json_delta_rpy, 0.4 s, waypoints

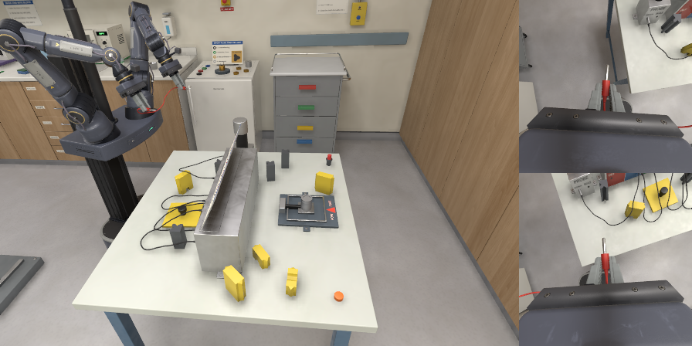R 363 -138 1105, 46 0 -89, 0 -100 0, 13. L 363 142 1104, 45 0 -89, 1 -100 0, 13. Base. Camera 1244 -1090 1574, -30 77 -57, 94 34 -4

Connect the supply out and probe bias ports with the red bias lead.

{"right": {"position": {"x": -0.2, "y": -0.2, "z": -0.1}, "grip": 0.00}, "left": {"position": {"x": -0.1, "y": -0.1, "z": 0.1}, "rotation": {"roll": -0.1, "pitch": 0.0, "yaw": 0.0}, "grip": 0.00}, "base": {"forward": 4.9, "left": -57.7, "turn_left": 9.8}}
